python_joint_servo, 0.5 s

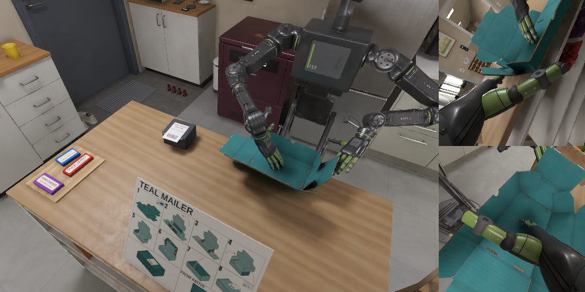R joints 70 24 -79 70 90 -81 -43, 491 -102 877, -18 -35 -92, -2 94 -35, 96, tips 123 19 41, 27 144 97, 11 156 98, -16 145 96, -38 123 85. L joints 26 70 -58 135 13 -56 45, 398 239 891, 26 17 -95, -87 46 -15, 96, tips 123 -19 41, 26 -143 98, 4 -142 112, -18 -148 93, -38 -123 85. Torso joints 460. Base. Camera 1263 101 1702, -62 -33 -71, -50 87 3
right.servo_j([1.216, 0.412, -1.376, 1.229, 1.568, -1.413, -0.743])
right.gripper.move(0.096)
right.move_thumb(0.123, 0.019, 0.041)
right.move_index(0.027, 0.144, 0.097)
right.move_middle(0.011, 0.156, 0.098)
right.move_ring(-0.016, 0.145, 0.096)
right.move_little(-0.038, 0.123, 0.085)
left.servo_j([0.457, 1.225, -1.004, 2.361, 0.219, -0.985, 0.790])
left.gripper.move(0.096)
left.move_thumb(0.123, -0.019, 0.041)
left.move_index(0.026, -0.143, 0.098)
left.move_middle(0.004, -0.142, 0.112)
left.move_ring(-0.018, -0.148, 0.093)
left.move_little(-0.038, -0.123, 0.085)
torso.move(0.460)
base.move(0.000, 0.000, 0.000)

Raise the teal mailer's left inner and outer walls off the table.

right.servo_j([1.220, 0.389, -1.402, 1.208, 1.550, -1.435, -0.733])
right.move_middle(-0.007, 0.149, 0.107)
right.move_ring(-0.020, 0.142, 0.102)
left.servo_j([0.558, 1.125, -0.962, 2.368, 0.519, -0.975, 0.780])
left.move_thumb(0.124, -0.019, 0.041)
left.move_index(0.030, -0.149, 0.088)
left.move_middle(0.005, -0.154, 0.102)
left.move_ring(-0.017, -0.145, 0.097)
base.move(-0.001, 0.000, 0.002)
